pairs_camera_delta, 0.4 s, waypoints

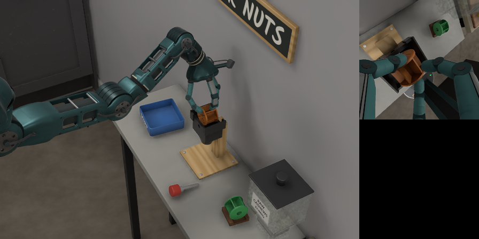R 95 -40 1626, 23 93 27, -56 36 -75, 35, tips 0 -31 152, 12 7 146, -28 16 152. Base. Camera 1343, 0 -73 -69

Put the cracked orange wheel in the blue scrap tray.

position x=-31 y=-59 z=+0 rotation rx=-0.1 ry=-7.1 rz=-6.8 grip=-14 thumb thumb_x=+0 thumb_y=+14 thumb_z=-4 index index_x=+0 index_y=+0 index_z=+0 middle middle_x=+17 middle_y=-10 middle_z=-6 | base forward=+0 left=+0 turn_left=+0.0
